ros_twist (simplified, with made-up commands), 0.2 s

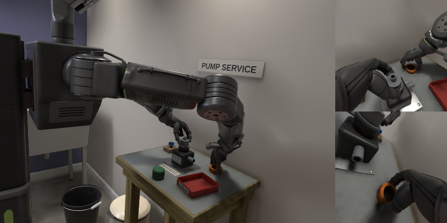R 588 -225 17, 3 -2 -100, 58 82 1, 52, tips 13 5 104, 20 70 105, 5 70 105, -9 36 46, -18 35 42. L 495 -114 112, 2 -50 -87, -100 -5 0, 37, tips 13 -14 104, 20 -65 106, 5 -63 105, -8 -34 56, -18 -33 50. Camera -112 -748 421, 61 76 -21, 79 -61 9

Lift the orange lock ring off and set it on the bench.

right_twist: {linear: {x: 0.000, y: 0.000, z: 0.000}, angular: {x: 0.00, y: 0.00, z: 0.00}}
right_gripper: {position: 0.061}
right_thumb: {thumb_x: 0.000, thumb_y: -0.029, thumb_z: -0.005}
right_index: {index_x: 0.000, index_y: 0.030, index_z: 0.000}
right_middle: {middle_x: 0.000, middle_y: 0.031, middle_z: 0.000}
right_ring: {ring_x: 0.000, ring_y: 0.000, ring_z: 0.006}
right_little: {little_x: -0.001, little_y: 0.000, little_z: 0.005}
left_twist: {linear: {x: 0.000, y: 0.000, z: 0.000}, angular: {x: 0.00, y: 0.00, z: 0.00}}
left_gripper: {position: 0.029}
left_thumb: {thumb_x: 0.000, thumb_y: -0.015, thumb_z: 0.000}
left_index: {index_x: 0.000, index_y: 0.019, index_z: 0.000}
left_middle: {middle_x: 0.000, middle_y: 0.016, middle_z: 0.000}
left_ring: {ring_x: 0.000, ring_y: 0.000, ring_z: 0.000}
left_little: {little_x: 0.000, little_y: 0.000, little_z: 0.000}
